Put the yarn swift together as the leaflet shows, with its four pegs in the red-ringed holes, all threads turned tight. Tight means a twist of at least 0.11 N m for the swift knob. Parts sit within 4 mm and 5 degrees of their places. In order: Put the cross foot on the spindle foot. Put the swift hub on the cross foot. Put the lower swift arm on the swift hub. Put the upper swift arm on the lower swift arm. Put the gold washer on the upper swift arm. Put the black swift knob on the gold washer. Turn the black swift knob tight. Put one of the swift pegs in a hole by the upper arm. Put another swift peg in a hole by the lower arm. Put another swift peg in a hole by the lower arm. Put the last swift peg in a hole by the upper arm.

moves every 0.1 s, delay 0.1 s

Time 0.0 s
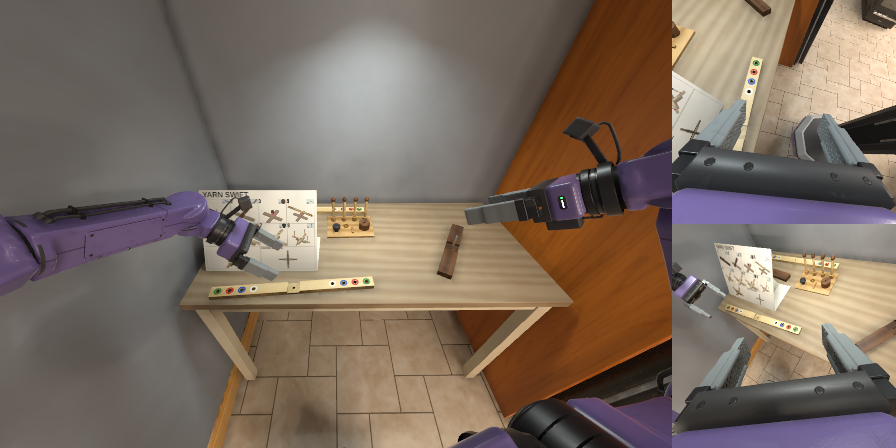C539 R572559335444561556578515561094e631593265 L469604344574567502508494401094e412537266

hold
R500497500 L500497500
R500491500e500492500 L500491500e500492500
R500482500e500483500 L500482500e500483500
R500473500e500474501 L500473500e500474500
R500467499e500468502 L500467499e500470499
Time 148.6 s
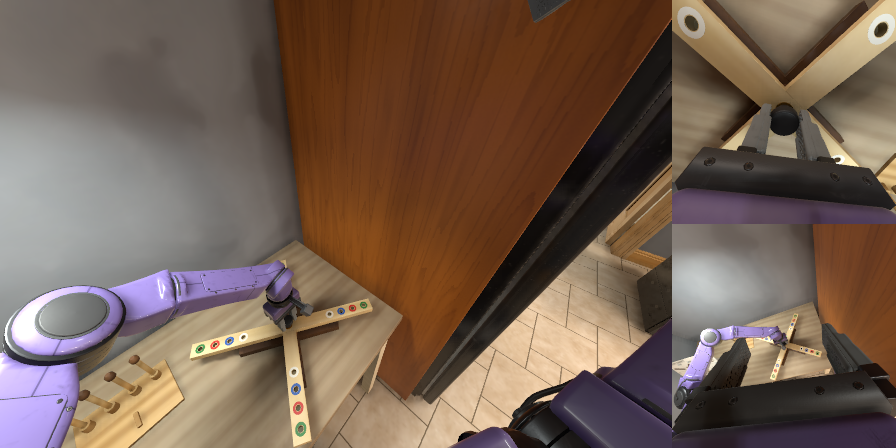C539 R545489321439561550572515568094e611533284 L467668338500600500431500427034e422568282

L500499499500567500500e501498500
L500499499500563500500
L500499499500546500500
hold
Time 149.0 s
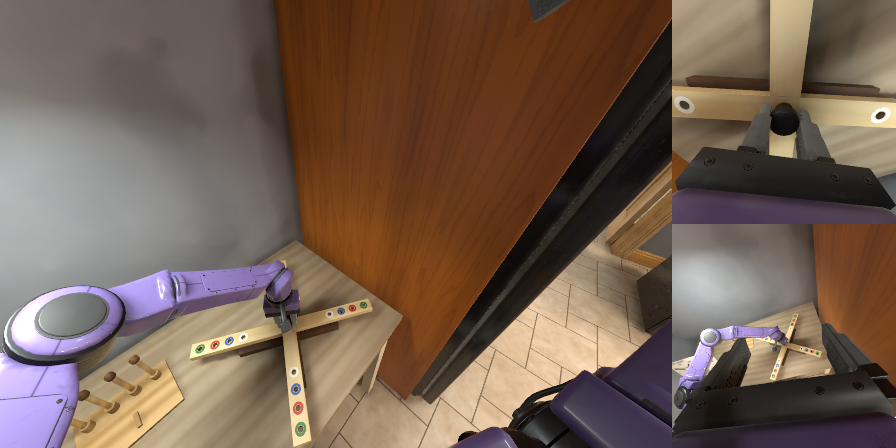C539 R545489321439561550572515568094e611533284 L467668338500600500400500493034e421568282

hold
hold
hold
hold
L500499499500500500511
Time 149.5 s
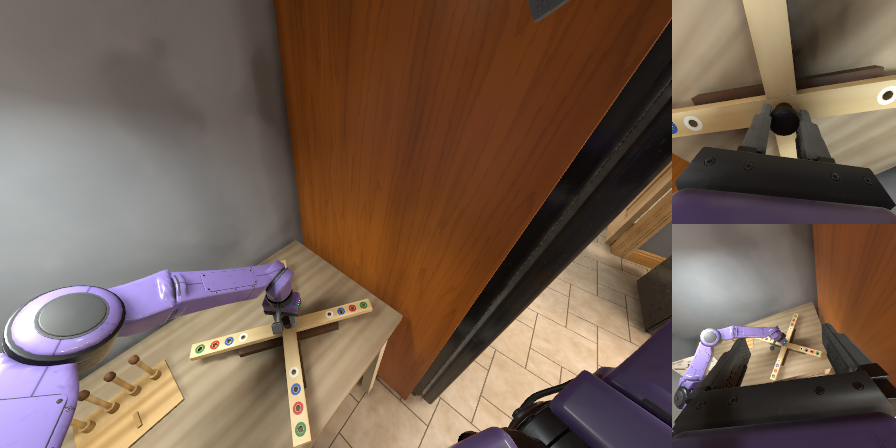C539 R545489321439561550572515568094e611533284 L467668337500600500400500507034e421568282

hold
hold
hold
L500500501500488500500
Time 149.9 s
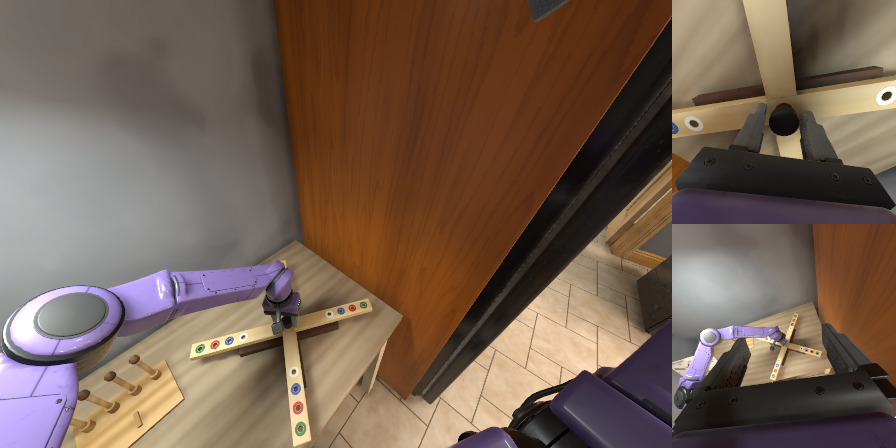C539 R545489321439561550572515568094e611533284 L467668337500600500400500507045e421568283

L500500501500467500500
L500500500500447500500
L500500499500435500500
L500500499500430500500
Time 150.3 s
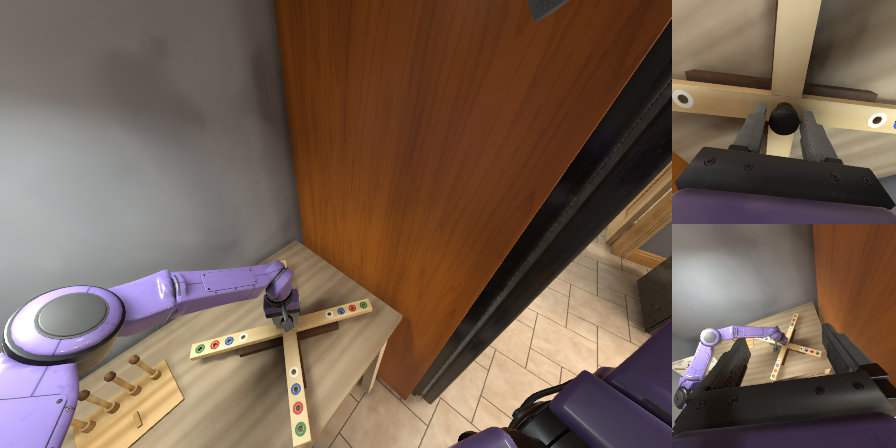C539 R545489321439561550572515568094e611533284 L467668338500600500405500470045e421568282

L500500500500429500500e503498501
L500500500500429500500
L500499500500429500500
L500499500500429500500
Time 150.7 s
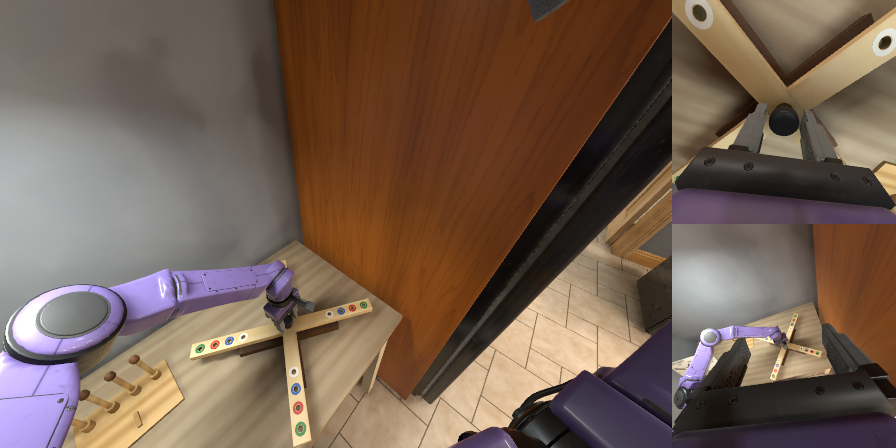C539 R545489321439561550572515568094e611533284 L467668338500600500455500410045e422568283

L500500500500429500500
L499500500500429500500
L499500500500429500500e501498500
L500500500500429500500
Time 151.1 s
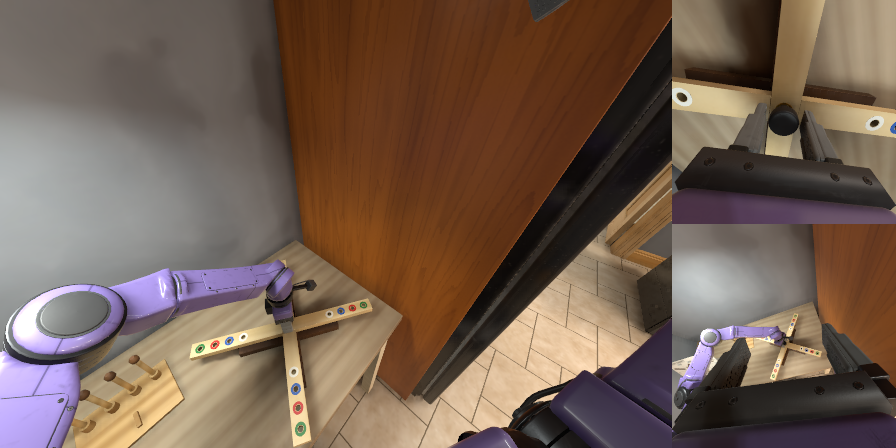C539 R545489321439561550572515568094e611532284 L467668338500600500534500406045e422567283

L500500500500429500500
L501500500500429500500e503496500
L500500499500429500500
L500500499500437500500
